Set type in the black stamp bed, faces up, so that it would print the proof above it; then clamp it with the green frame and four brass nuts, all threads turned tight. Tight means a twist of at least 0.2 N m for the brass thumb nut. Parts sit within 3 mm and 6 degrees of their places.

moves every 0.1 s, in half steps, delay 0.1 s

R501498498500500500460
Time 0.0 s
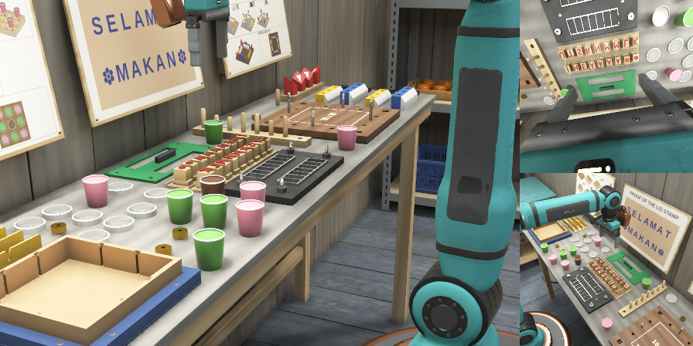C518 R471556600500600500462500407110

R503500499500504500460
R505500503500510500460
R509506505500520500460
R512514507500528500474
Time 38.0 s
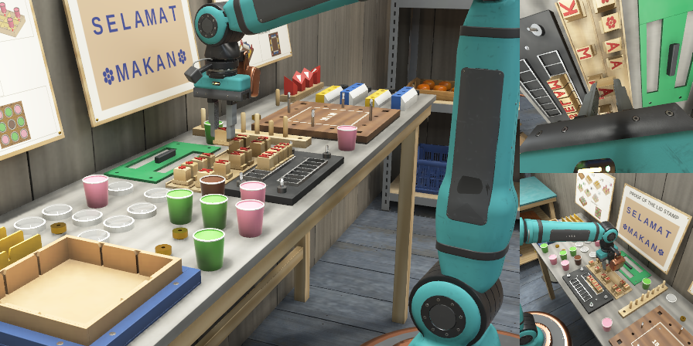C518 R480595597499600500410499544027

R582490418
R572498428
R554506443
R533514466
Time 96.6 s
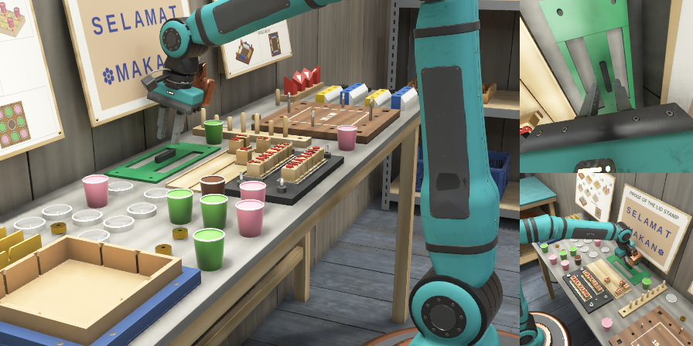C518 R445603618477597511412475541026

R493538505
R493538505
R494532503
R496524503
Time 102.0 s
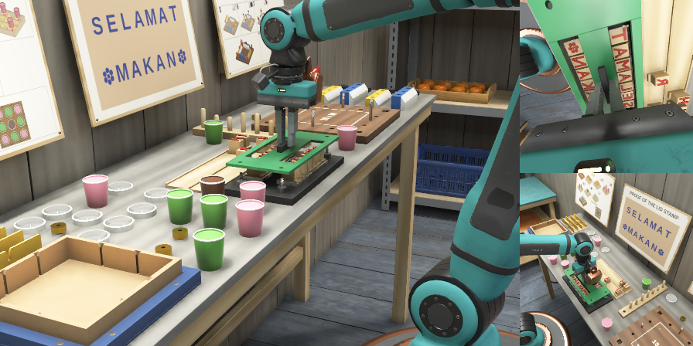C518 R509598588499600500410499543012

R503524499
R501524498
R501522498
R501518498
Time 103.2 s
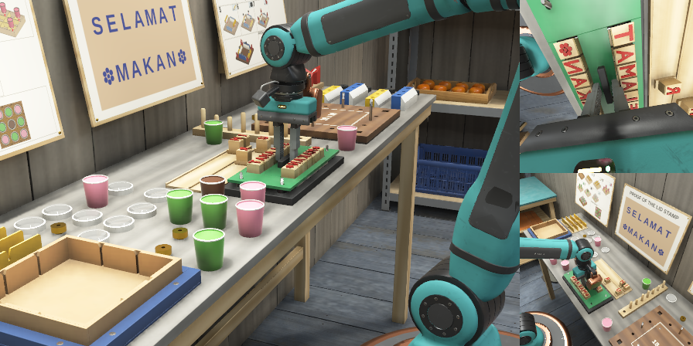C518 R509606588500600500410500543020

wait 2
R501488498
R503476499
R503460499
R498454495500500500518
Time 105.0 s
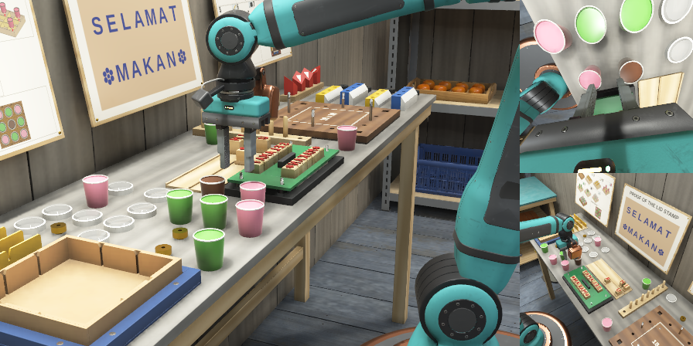C518 R483596539500600501410500543038

R438500385
R441502385
R440502386
R440504386
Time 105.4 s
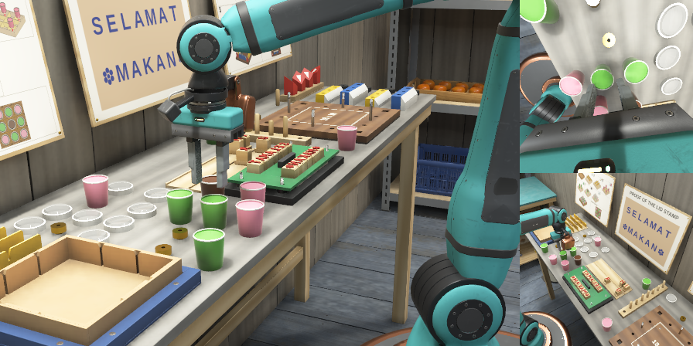C518 R472597520500600501410500543038

R440504386
R440508389
R451508404
R461512426
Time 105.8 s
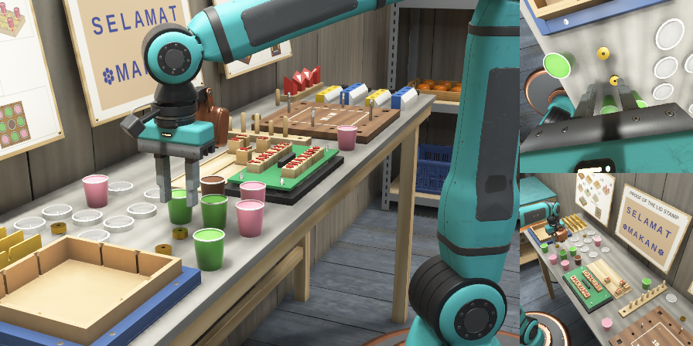C518 R461598501500600501410499543038

R477516455
R490518481
R498514495
hold
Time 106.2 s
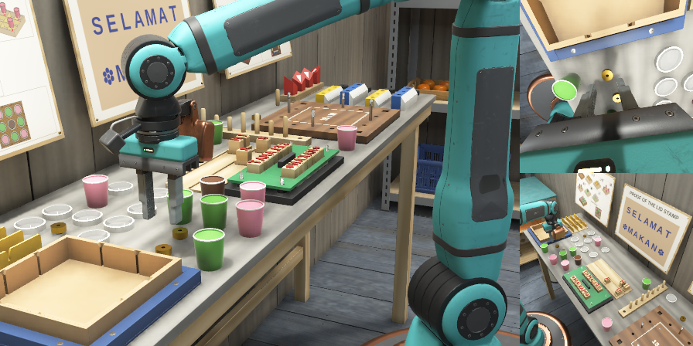C518 R458601495500600501410500543038

hold
hold
R502510501
R501524503
R499540502
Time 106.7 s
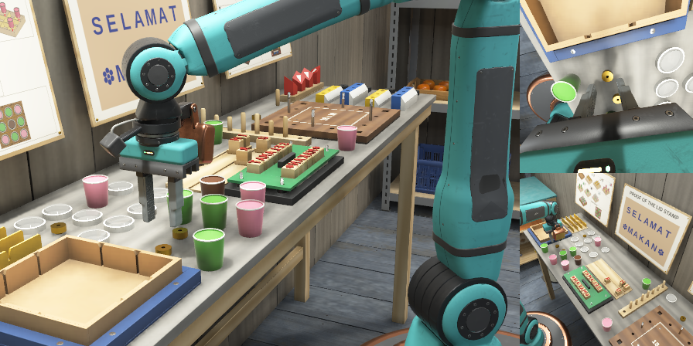C518 R458602495500600500410500543038

R499550502
R500548500
R502540501
R503528502
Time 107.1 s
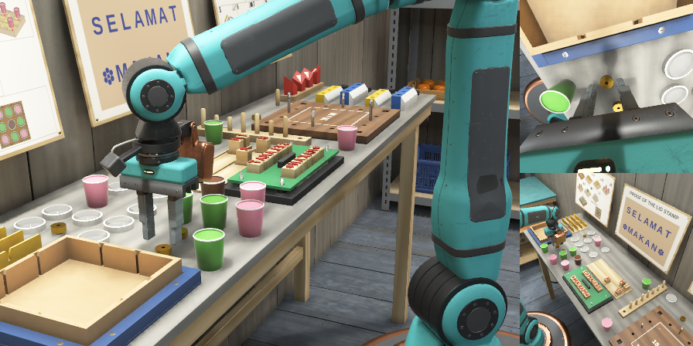C518 R458611495500600500410500543038

R502518501
R502510501
hold
hold
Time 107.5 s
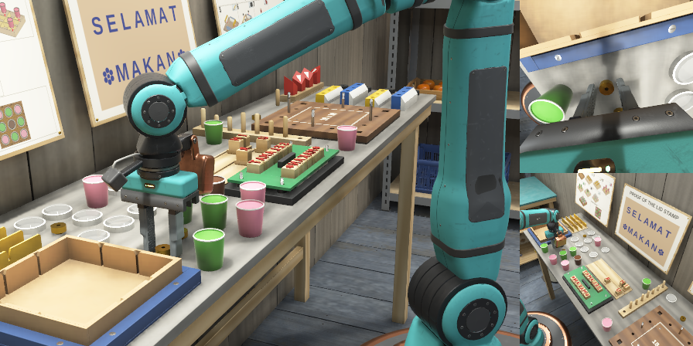C518 R458614495500600500410500543038

R502496501500500500477
hold
hold
hold
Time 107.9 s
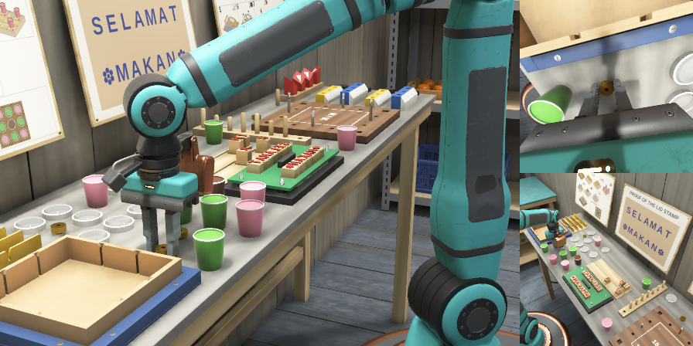C518 R458614495500600500410500543025

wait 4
R503498502
hold
hold
R503482502
R503462502
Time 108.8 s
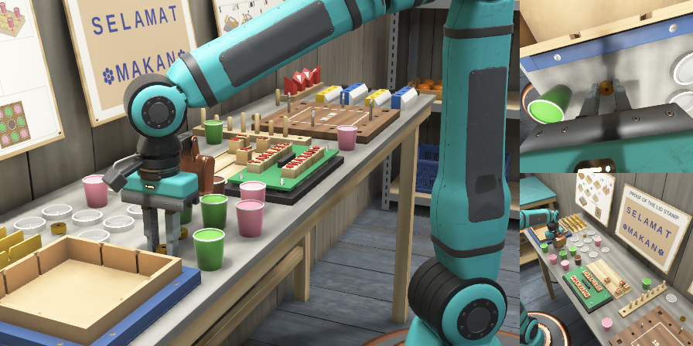C518 R458614495500600500410500543024

R502426501
R504404505499498502500
R523416529500486500500
R547446556500472500500
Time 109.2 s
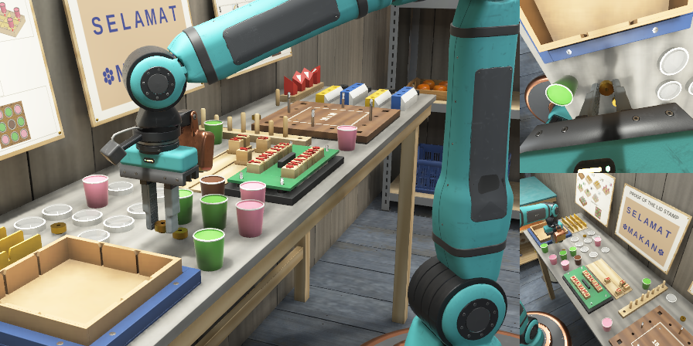C518 R459600496500600500409499541024

R565474580500462500500
R572488588500456500500
R575492592500454500500
R576494593500454500500
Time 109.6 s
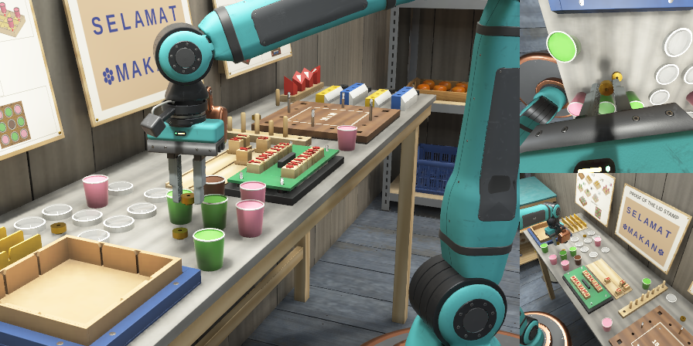C518 R470597511500600499401500517024

R576494593502454501500
R576496595502454501500
R574498594503454499500
R574498594503454499500
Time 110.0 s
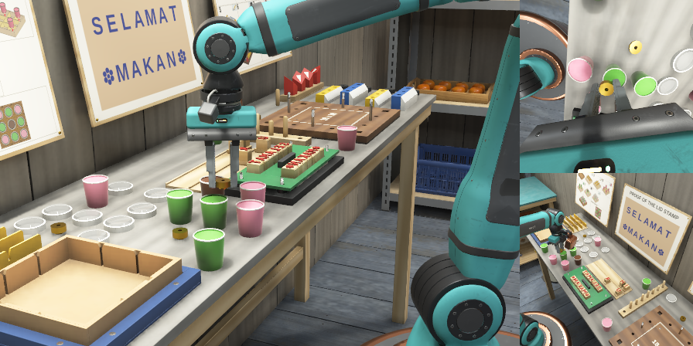C518 R483597527499600499401499489024

R575498592503454499500
R576500593503454499500
R576502593502454501500
R573504591502454501500
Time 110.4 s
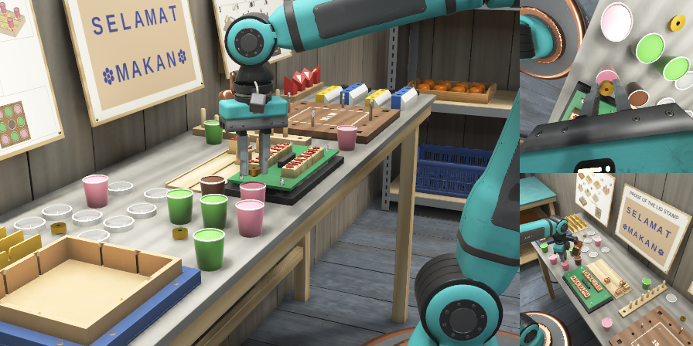C518 R496597543500600499408499461024

R564504579503460499500
R550508562503468499500
R531514538
R515518518503492499500
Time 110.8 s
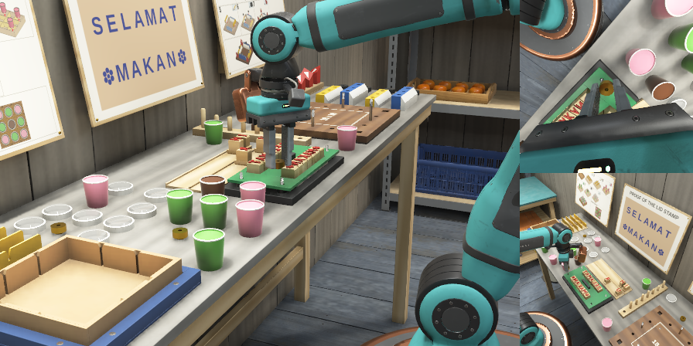C518 R506599555500600499418499443024

R506514506
hold
hold
hold
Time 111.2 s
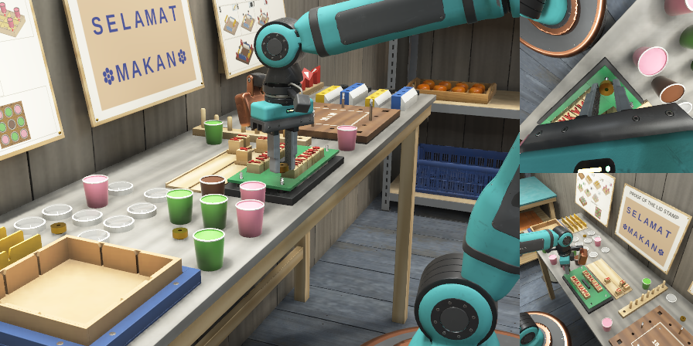C518 R506601556500600500418500443024

hold
hold
R499500497
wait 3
R502498501500456500500
